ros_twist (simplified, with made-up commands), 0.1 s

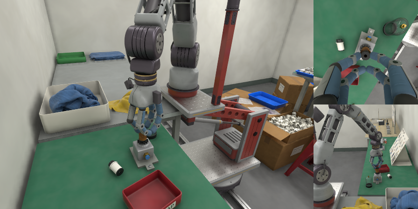R 640 351 120, 0 0 -100, -93 -37 0, 18, tips 19 -17 147, 18 17 147, -18 8 144, -18 -7 144. Camera 798 779 433, -36 -81 -45, -92 40 1

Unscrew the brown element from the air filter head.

twist: {linear: {x: 0.000, y: 0.001, z: 0.000}, angular: {x: -0.02, y: -0.05, z: 0.11}}
gripper: {position: 0.019}
thumb: {thumb_x: 0.000, thumb_y: 0.000, thumb_z: 0.000}
index: {index_x: 0.000, index_y: 0.000, index_z: 0.000}
middle: {middle_x: 0.000, middle_y: 0.000, middle_z: 0.000}
ring: {ring_x: 0.000, ring_y: 0.000, ring_z: 0.000}
